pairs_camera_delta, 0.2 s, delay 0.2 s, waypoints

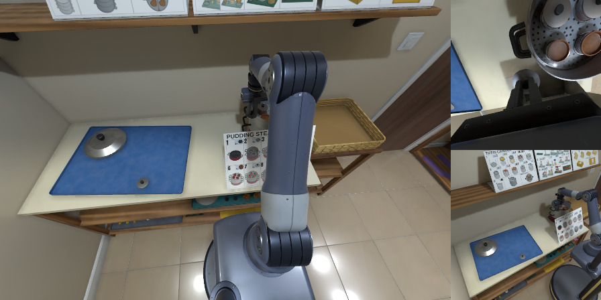R 126 -185 798, -1 58 81, 99 -13 10, 14. Base. Head -6 54. Camera 1593, 0 -58 -81

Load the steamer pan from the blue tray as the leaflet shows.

position x=+96 y=-21 z=+14 rotation rx=-0.3 ry=+3.8 rz=+4.7 grip=-14 | base forward=+0 left=+0 turn_left=+0.0 | head pan=+0.1 tilt=+0.0
